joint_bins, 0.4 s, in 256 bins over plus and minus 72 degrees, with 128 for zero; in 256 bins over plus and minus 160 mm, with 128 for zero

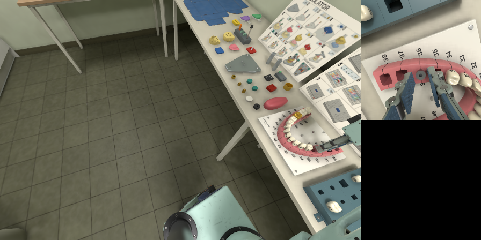R joints -26 33 -22 100 16 50 105, 527 81 75, 0 0 -100, -95 31 0, 26. Torso joints 345. Base. Camera -47 193 614, 24 43 -87, 87 -49 0

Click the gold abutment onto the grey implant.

129 122 125 125 125 136 129 48 128 128 128 128
